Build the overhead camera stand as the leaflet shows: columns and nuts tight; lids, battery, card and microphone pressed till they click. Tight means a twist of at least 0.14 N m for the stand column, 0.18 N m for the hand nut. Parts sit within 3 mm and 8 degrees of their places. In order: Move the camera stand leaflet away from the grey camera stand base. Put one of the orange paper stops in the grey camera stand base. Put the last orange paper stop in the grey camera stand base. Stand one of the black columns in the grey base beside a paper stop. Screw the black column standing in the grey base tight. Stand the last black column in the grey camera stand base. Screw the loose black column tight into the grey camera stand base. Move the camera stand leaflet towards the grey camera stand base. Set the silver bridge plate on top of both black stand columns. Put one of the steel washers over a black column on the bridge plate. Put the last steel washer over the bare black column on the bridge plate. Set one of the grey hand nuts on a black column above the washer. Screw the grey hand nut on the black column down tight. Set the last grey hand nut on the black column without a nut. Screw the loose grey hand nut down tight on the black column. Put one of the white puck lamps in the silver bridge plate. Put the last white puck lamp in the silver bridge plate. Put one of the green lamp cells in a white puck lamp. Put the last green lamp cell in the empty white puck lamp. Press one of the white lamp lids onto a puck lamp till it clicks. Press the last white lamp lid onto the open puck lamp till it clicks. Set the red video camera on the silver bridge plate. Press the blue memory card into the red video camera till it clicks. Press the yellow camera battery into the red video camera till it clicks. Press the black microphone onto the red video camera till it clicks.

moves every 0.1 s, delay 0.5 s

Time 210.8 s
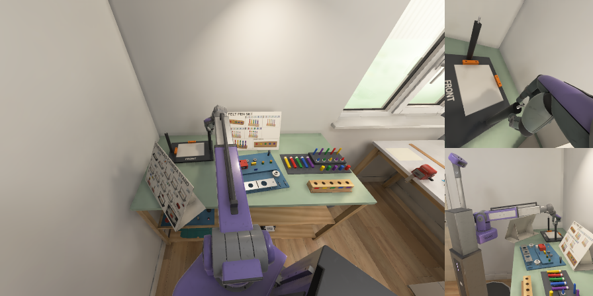C543 R476659464500600500437500578011t516527621i515569623m506536582r492531576l482532567e498611420 E451544

R500474500
R500483500
R500492499
hold
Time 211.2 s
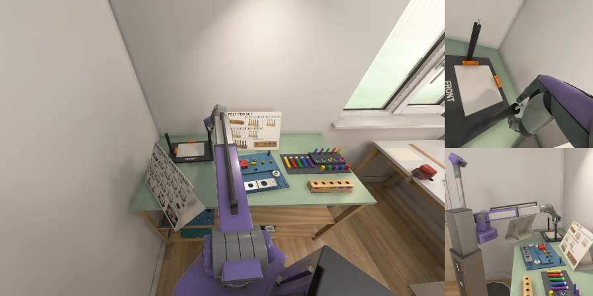C543 R476657464500600500437500578015t515524622i515571623m506536586r491532579l482532570e498609420 E451544

hold
hold
Rt500499500i500502500
Rt500493501i501509500m499504508
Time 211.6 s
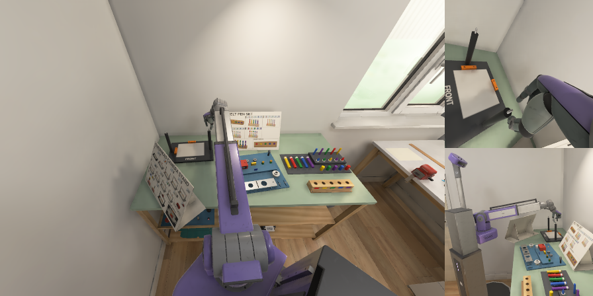C544 R481653464500600500437500578016t515523622i515572623m506536587r491532579l482532570e503606420 E451544

Rt500482502i503519499m498520525
Rt500475501i506524497m498549534
Rt500476499i506522496m500558525
Rt500484498i505513497m502540510
Rm502524500
hold
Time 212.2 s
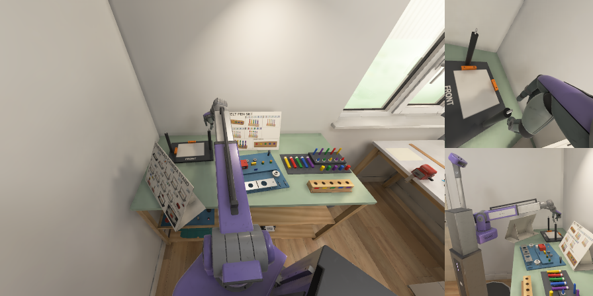C543 R476649465500600500437500578024t515519623i516578623m506539593r491532579l482532570e498601420 E451544

Ri501501500
R500502499t500503500i500498501m500495500
R500507499t500505500i500496501m500494500
R500512499t500505500i500496501m500494500
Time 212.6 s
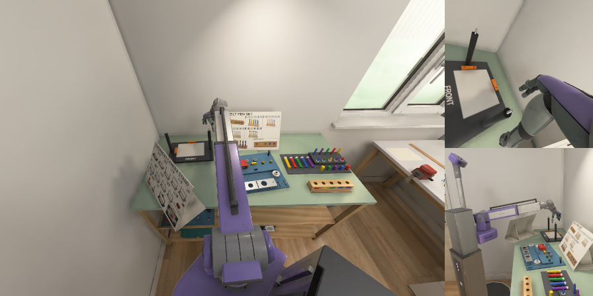C543 R476649465500600500437500578092t515492622i523602619m506597624r491532579l482532570e498601420 E451544

R500515500t500505500m500495500
R501515500t500505500m500494500
R501515499t500505500i500498501m500495500
R500514499t500505500i500494502m500495500
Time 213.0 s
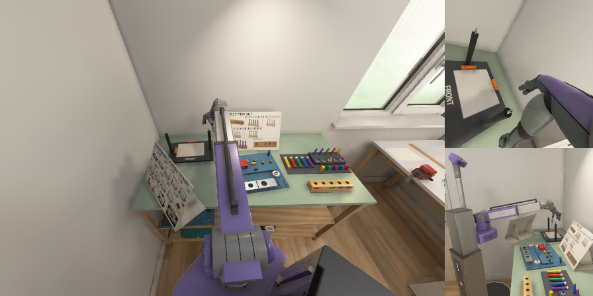C543 R476649465500600500437500578093t515492622i524602620m506601623r491532579l482532570e498602420 E451544

R500512499t500505500i500501500m500495500
R500509499t500504500i500499500m500495500
Rt500503500i500497501m500495500
Rt500503500i500497501m500495500
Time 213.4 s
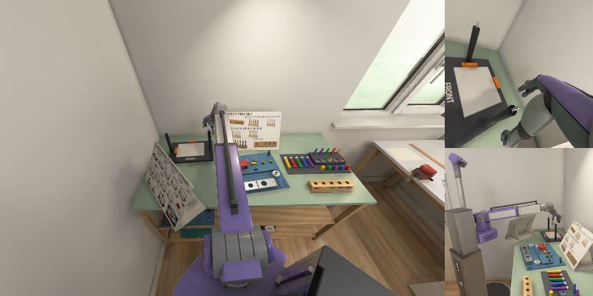C543 R476656465500600500437500578083t515499622i524599620m506594623r491532579l482532570e498607420 E451544

Rt500503500m500495500
Rt500503500i500497501m500495500
Ri500495501m500495500
Rt500503500i500495501m500495500
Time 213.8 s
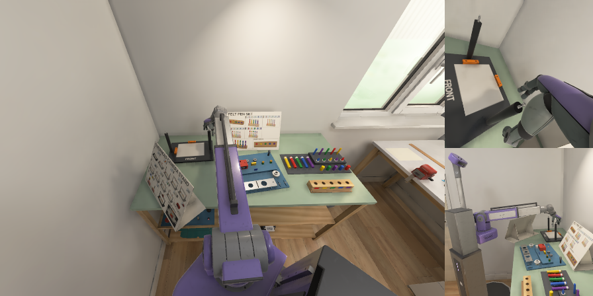C543 R476661465500600500437500578073t515504622i524597621m506588623r491532579l482532570e498611420 E451544

Rt500503500i500495500m500495500
Rt500503500i500496500m500495500
Rt500503500i500496500m500495500
Rt500503500i500494500m500495500
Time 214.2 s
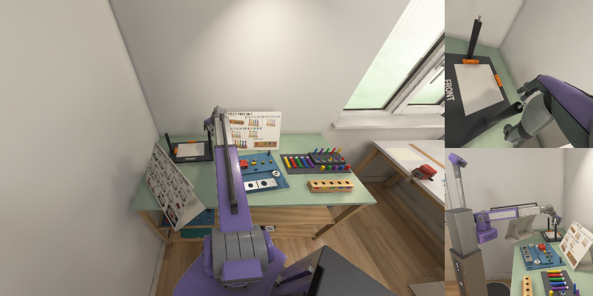C543 R476661465500600500437500578064t515508622i524592622m506582623r491532579l482532570e498612420 E451544

Rt500503500i500494500m501495500
Rt500504500i500494500m501495500
Rt500504500i500495500m500495500
Rt500504500i500495500m500495500
